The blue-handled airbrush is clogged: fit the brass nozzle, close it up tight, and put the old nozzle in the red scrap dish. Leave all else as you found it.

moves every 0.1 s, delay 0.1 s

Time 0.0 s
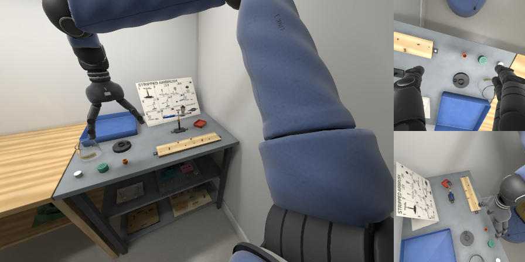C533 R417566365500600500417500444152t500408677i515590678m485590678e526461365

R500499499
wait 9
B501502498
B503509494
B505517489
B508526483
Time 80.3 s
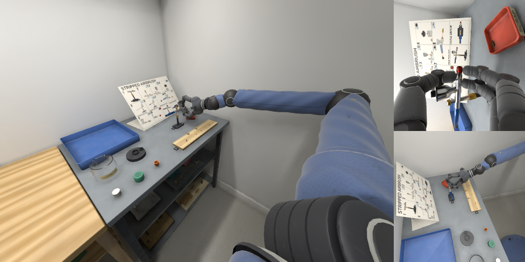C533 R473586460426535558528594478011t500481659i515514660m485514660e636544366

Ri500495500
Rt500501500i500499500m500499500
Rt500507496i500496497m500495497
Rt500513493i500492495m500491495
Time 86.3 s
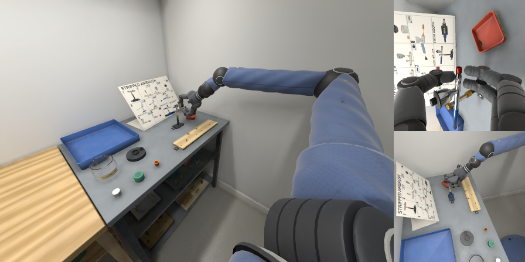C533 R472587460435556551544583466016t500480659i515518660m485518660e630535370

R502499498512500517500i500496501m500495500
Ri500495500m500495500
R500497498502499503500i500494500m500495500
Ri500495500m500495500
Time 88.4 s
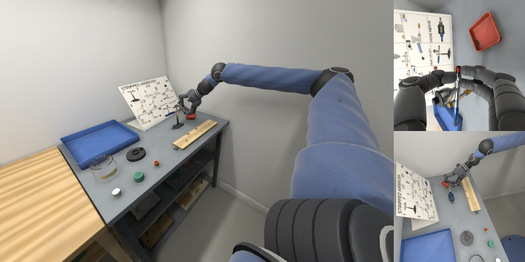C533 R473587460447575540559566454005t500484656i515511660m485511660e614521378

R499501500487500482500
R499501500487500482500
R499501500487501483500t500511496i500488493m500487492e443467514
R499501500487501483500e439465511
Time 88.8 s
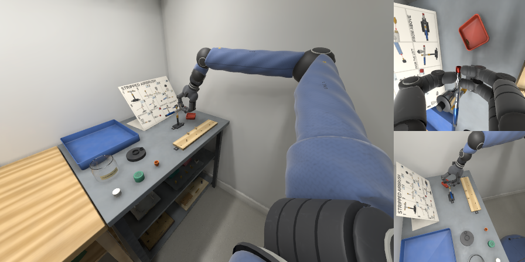C533 R474586459466591525572542445005t500484656i515511660m485512660e594508384

R499502500487500482500
R499502500488500482500e430472509
R499502500489500483500
R500502500492500489500
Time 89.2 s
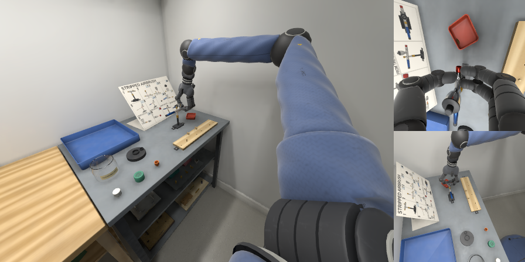C533 R474586459488599509578515440005t500484656i515511660m485511660e569495386

R500503499
hold
hold
R499498499500500500500
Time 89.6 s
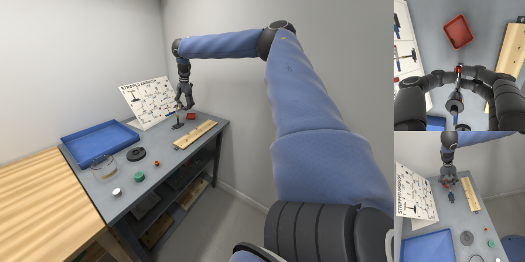C533 R474586459494600504579508439004t500484657i515511660m485511660e565494387

hold
R499499499
hold
R499498498
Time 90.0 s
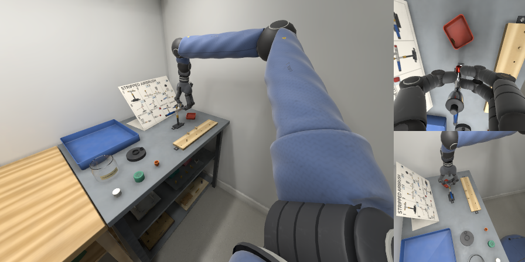C533 R474586459493600504579508439004t500484658i515511659m485511660e565494386

R500498498500500500500
hold
hold
Rt500508496i500492496m500491495
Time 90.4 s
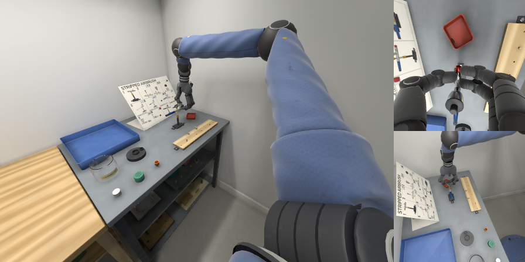C533 R475586458493600504579508439004t500484658i515510659m485511660e566494386

Rt500502499i500498499m500497499
Rt500499500i500501500m500501500
R499499499t500498500i500502500m500502500
Rt500496500i500504500m500504500
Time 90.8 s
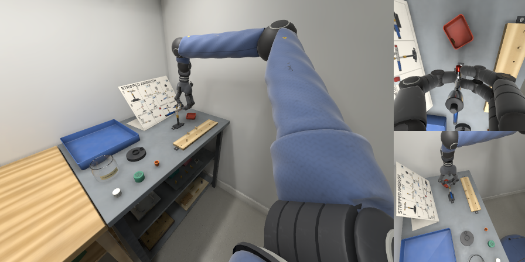C533 R474585458493600504579508439006t500483658i515511660m485512660e565494386

Rt500495500i500506500m500506500
Rt500494500i500510500m500510500
Rt500497500m500508500
Ri500505500m500504500
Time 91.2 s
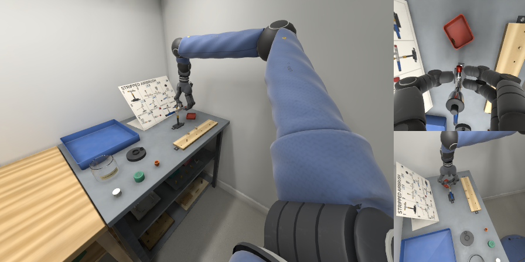C533 R474586458493600504579508439021t500477658i515520659m485521660e565494386

hold
hold
hold
R500491498500500498500t500495500i500504500m500505500e491491497
R501482498t500491501i500509500m500509500e488482492
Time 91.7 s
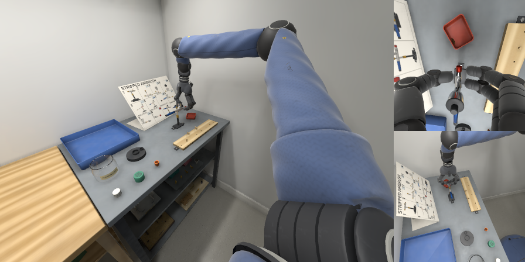C533 R475585458494600504579507439024t500476658i515523660m485523660e564493385

R502469499e489479490
R505460500e492480490
R506456501e488474487
R505457502e485473485
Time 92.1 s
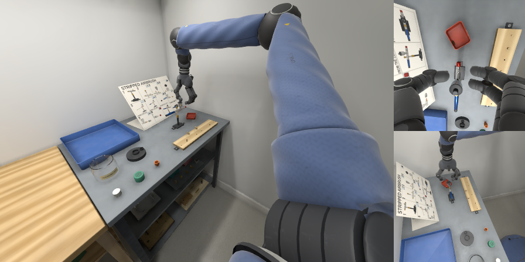C533 R476571459494600504579507439040t500468659i515531660m485531660e561482380

R504464501
R503474501
R502487500
hold
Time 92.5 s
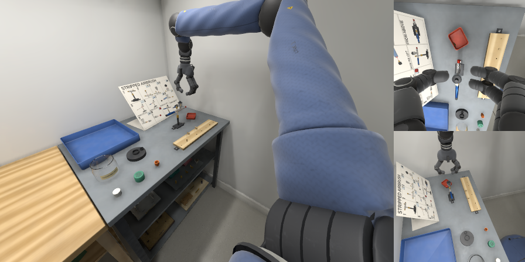C533 R478560460495600504579507439040t500468659i515531660m485531660e558476376

hold
hold
hold
hold
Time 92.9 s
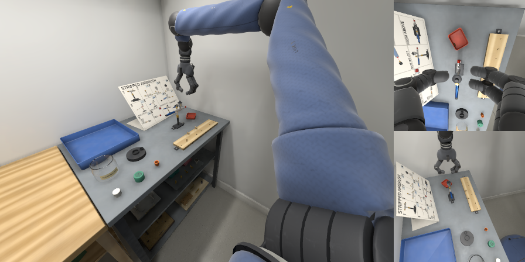C533 R478560460495600504579506439040t500468659i515531660m485531660e558475376

hold
hold
hold
hold
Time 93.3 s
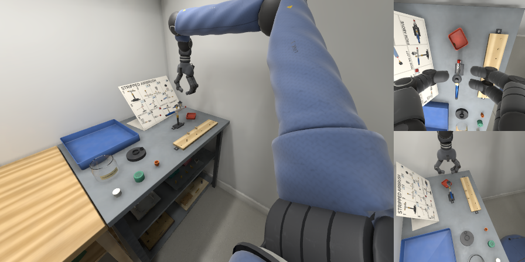C533 R478560460495600504579506439040t500468659i515531660m485531660e558475376

hold
hold
hold
hold
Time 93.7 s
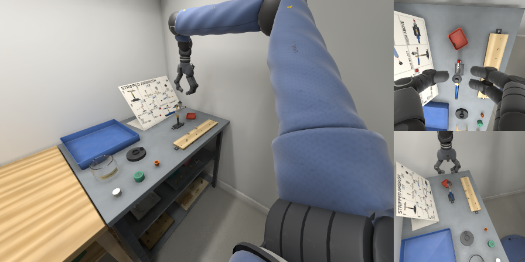C533 R478560460495600504579506439040t500468659i515531660m485531660e558475376

done
